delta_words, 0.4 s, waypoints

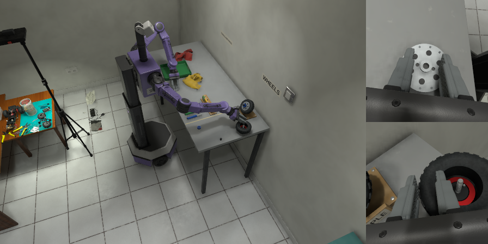R 456 1451 1296, 83 52 -19, -23 0 -97, 28. L -93 1498 1767, 13 73 -67, -98 0 -18, 38. Base. Camera 1523, -1 75 66, 100 2 0

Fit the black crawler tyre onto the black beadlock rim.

R down 18 tipaway 0 close 10 L right 0 B500500500
